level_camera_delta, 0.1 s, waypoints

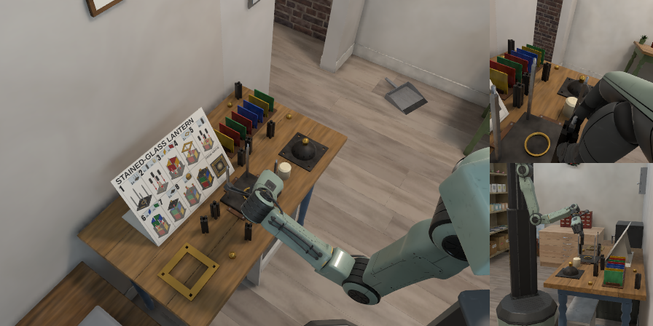R 46 1111 745, -22 92 32, 60 -13 79, 8, tips 19 37 148, 21 74 150, 8 54 76, -13 52 67. Base. Camera 1285, 0 79 61, 100 -1 0

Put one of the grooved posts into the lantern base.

R500514500500500500492t502515496i501487496m500500500r500500500 B500500500
